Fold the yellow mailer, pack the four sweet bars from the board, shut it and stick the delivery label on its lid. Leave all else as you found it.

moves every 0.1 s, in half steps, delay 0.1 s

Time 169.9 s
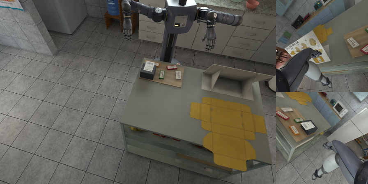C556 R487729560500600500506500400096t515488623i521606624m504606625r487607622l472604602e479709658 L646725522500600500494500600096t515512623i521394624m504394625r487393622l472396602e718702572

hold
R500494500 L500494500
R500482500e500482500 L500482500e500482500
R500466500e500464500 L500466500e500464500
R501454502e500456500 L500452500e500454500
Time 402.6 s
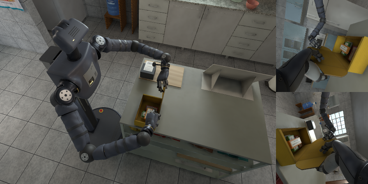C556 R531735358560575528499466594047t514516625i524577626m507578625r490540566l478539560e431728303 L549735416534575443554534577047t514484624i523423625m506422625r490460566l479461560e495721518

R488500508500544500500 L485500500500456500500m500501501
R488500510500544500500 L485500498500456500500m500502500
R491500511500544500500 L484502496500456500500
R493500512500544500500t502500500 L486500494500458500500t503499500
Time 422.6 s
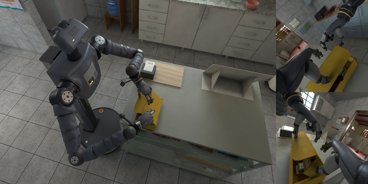C556 R519743368519586548574456551080t516498624i524594626m507593625r490540566l479539559e423733303 L515736395513598487429518568076t515498624i524408625m506408625r490459566l479461560e505725491

R553514497476478503500t500489499 L502510499
R561516501473476502500t499499500i500504499 L502510499
R562520506471476500500 L502510501
R560524511471476500500 L501508502
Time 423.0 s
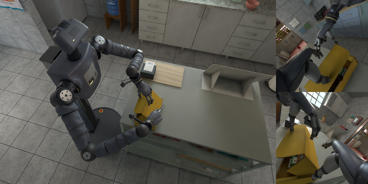C556 R530747368511593535565467568096t515487623i523605624m507606625r490540566l479539559e436730307 L515738395513598488429518568076t515498624i524408625m506408625r490459566l479461560e504726492

R555528517473476500500 L500508500
R551532522475478499500 L502508499t500501500
R546536528477480499500 L502510499
R541540532477480501500 L502510499
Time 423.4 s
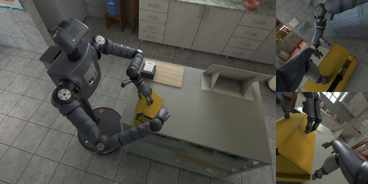C556 R543755372506599515550484585096t515488623i523606624m507607625r490540566l479539559e457724320 L516740395513598488429518569076t515499624i524408625m506408625r490459566l479461560e503727492

R533544534477480501500 L502508499
R524542532479482500500 L502508499t501500500
R516538526484486501500 L502510499
R501530518490492501500 L503510497500500500500
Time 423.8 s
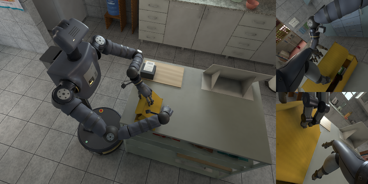C556 R549764378504600501538498593096t515488623i523606624m507607625r490540566l479539559e466722331 L516741395513598488429518568077t516499624i524408625m506408625r490459566l479461560e503728493

R489522512 L503510497
R481518508 L507516496
R481516506500500500500 L511524497t499499500
R487512506 L515526495t499498500
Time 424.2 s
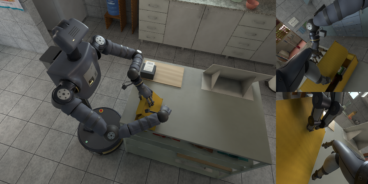C556 R546768380504600499536500593096t515488623i523606624m507607625r490540566l479539559e465723331 L517744395513598488429517569078t516500624i524408625m506408625r490459566l479461560e502728493

L515528495
L511530497t499497500
L508532498t499496501
L500530500497502497500
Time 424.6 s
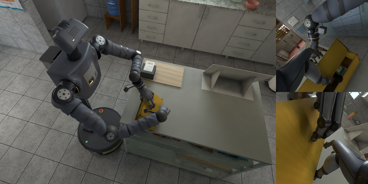C556 R545769381503600499536500593096t515488623i523606624m507607625r490540566l479539559e464725331 L520750394513598488429518568079t516501624i524407625m506408625r490459566l479461560e500731494

L493530504494502493500t499495501e484512522
L490532507488502487500t499494501i500502501
R500500500 L486530508482504482500
L489520505t498494500
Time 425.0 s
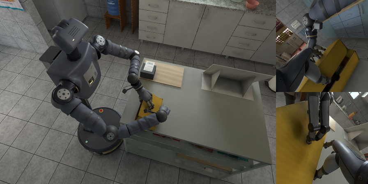C556 R545769381503600499536500593096t515488623i523606624m507607625r490540566l479539559e464725331 L518756395521595479433530568079t516500625i524404625m506407625r490459566l479461560e495736500

L496510501497502497500t499496500i500506501m500502500
Lt499493501i500509501m500505500r500500499l500500498
Lt499493501r500500497
Lt499494501i500506501m500503500r500500498
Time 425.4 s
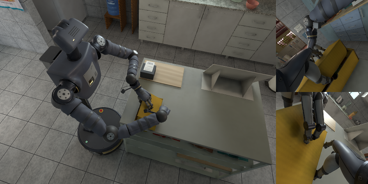C556 R545769380503600499536500593096t515488623i523606624m507607625r490540566l479539559e464725331 L518757395523595477434532567078t516500625i524405625m506408625r490459564l479461558e494736502

L497502503503498503500t500498500i500501500m500501500r500500501l500500501
L493500506509494508500t500501500i500498500m500499500
L493500506511496509500t500503500i500498500m500498500
L493502506511498509500t499503500i500498501m500498500
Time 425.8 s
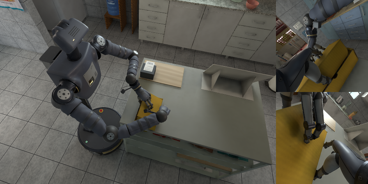C556 R545769380503600499536500593096t515488623i523606624m507607625r490540566l479539559e464725331 L516756395519596481431527567086t517503624i524400625m506404625r490460565l478461559e495736500

L492504507509500510500t499503500i500498501m500498500
L490508507509502510500t499509498i500495499m500491500
L488514508509500508500i500497499m500491500
L487518506506500507500m500493501r500500501
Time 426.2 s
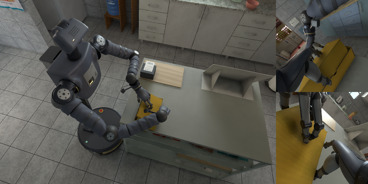C556 R545769381503600499536500593096t515488623i523606624m507607625r490540566l479539559e464725331 L515757397515598486429520568096t516509624i524393623m506395625r490459565l478461559e496735499

L487522506507500508500m501497501
L489522505507500508500t500501500i500504501
L491520505506500507500i500505502m501502500
L492516502506502505500i500506502m501504500
